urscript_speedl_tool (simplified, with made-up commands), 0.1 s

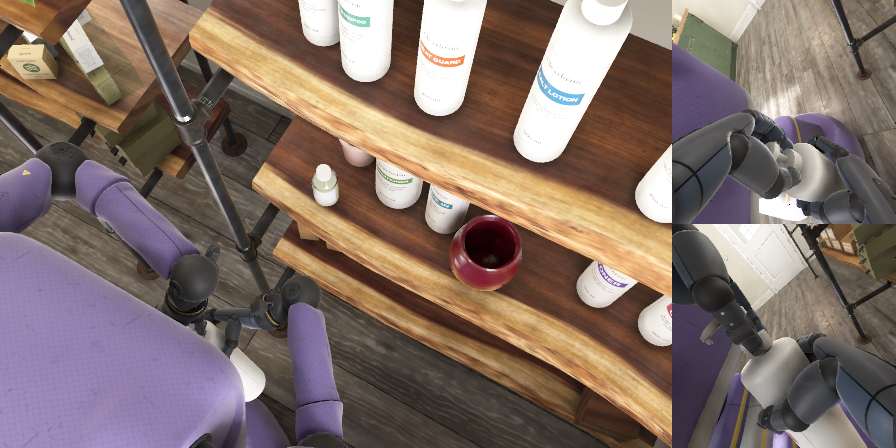R -285 1266 247, -53 22 -82, -74 35 57, 58, tips 18 5 106, 26 79 106, 7 79 106. L -299 1200 271, 26 93 -27, 96 -26 5, 21, tips 17 -24 105, 26 -60 106, 7 -60 106. Camera 1879, -4 93 36, 100 4 0

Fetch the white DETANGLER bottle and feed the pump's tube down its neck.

right: speedl(in_tool([-0.005, -0.004, -0.006, 0.47, 0.01, -0.12]), a=5)
right: rq_move(121)
right: set_thumb([0.000, 0.000, 0.000])
right: set_index([0.000, 0.000, 0.000])
right: set_middle([0.000, 0.000, 0.000])
left: speedl(in_tool([-0.005, 0.005, 0.003, 0.03, 0.01, 0.94]), a=5)
left: rq_move(237)
left: set_thumb([0.000, 0.000, 0.000])
left: set_index([0.000, 0.000, 0.000])
left: set_middle([0.000, 0.000, 0.000])
